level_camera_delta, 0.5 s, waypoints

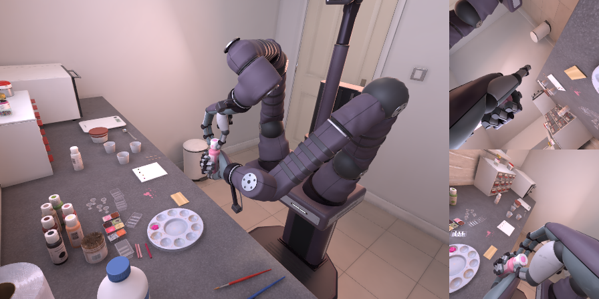R -10 329 658, -7 99 9, -63 -12 76, 16, tips 16 26 139, 24 57 141, 5 58 142, -9 36 57, -23 35 52. L -87 426 671, -97 9 21, -22 -13 -97, 0, tips 73 -108 89, 21 -29 64, 6 -25 55, -11 -23 52, -26 -27 67. Camera 594, 3 47 88, 100 -5 0

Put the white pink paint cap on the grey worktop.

R499491502489500492485t502526491i497485493m500484491r500499500l500500500 L499504500500500502500t499499500i501496496m500494499r500497496l501498497
